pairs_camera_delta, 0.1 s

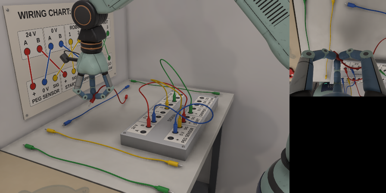R -156 4 813, -5 89 46, 73 -28 63, 10, tips 0 -13 130, 11 6 130, -12 5 131. Base. Camera 436, -1 -93 -36

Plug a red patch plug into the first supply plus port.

position x=+43 y=-2 z=-39 rotation rx=+10.5 ry=+1.7 rz=-10.1 grip=-10 thumb thumb_x=+0 thumb_y=+1 thumb_z=+0 index index_x=-8 index_y=-1 index_z=-5 middle middle_x=+10 middle_y=-2 middle_z=-6 | base forward=+0 left=+0 turn_left=+0.0
